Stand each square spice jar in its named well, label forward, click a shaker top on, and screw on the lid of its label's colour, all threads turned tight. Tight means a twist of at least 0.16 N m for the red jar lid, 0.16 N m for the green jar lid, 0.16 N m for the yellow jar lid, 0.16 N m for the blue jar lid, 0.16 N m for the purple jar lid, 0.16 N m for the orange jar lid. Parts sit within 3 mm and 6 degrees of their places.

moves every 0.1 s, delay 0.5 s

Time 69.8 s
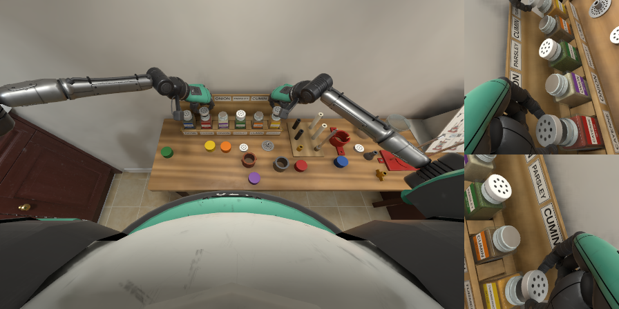C564 R549622364520596517435500576021t514522624i515572625m506545564r490542557l478541552e605571270 L472622361491597525406500466021t514477624i515427626m506455565r490458558l478459553e398541290 E500563

R499506500 L500506500
R500506500500500499500 L499506500
R500505500 L500505500
R500504500 L500504500
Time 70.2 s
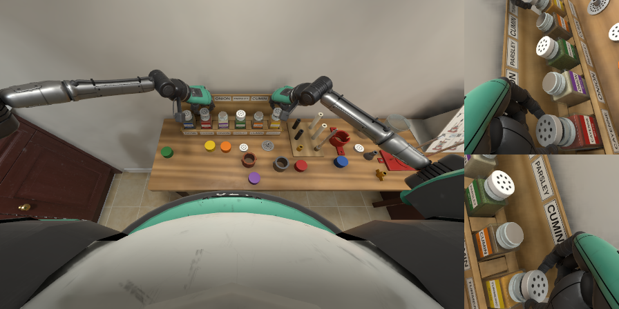C564 R550624364520596517435500576021t514522624i515572625m506545566r490542558l479541553e605572269 L472625361490596525406499465021t514477624i515427626m506455565r490458558l478459553e399543291 E500563

hold
Rt500508499i500492499 L500501500t501492498m500501501l500500501
Rt501510498i501491498m500500499 Lt501491498i501508499
Rt501511498i501490498m500500498r500500499l500500499 Lt501489498i501509498m500500499r500499499l500500499
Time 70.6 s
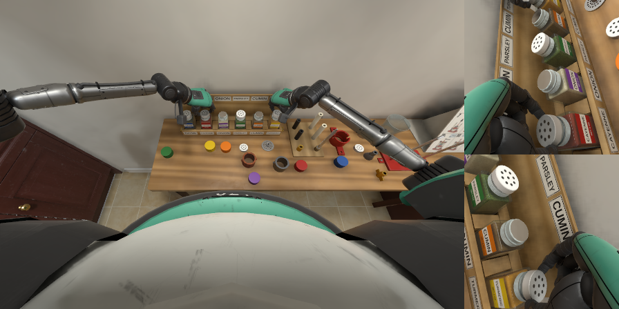C564 R550626364520596517435500576021t514522624i515572625m506545566r490542558l479541553e605572269 L472628362490596526406499465021t514478624i515427626m506455565r490458558l478459553e399544291 E500563

R501501500t501505499i501495499m500500499 Lt500495499i500505499r500500499l500500499
Rt500499500i500501500m500500501r500500501l500500501 Lt500501500i500500501m500499500r500501500
Ri500501500r500500501l500500501 Li500499500r500500501
Rt500498500i500502500 Lt500502500i500498500m500500501
Rt500498500i500502500 Lt500502500i500498499
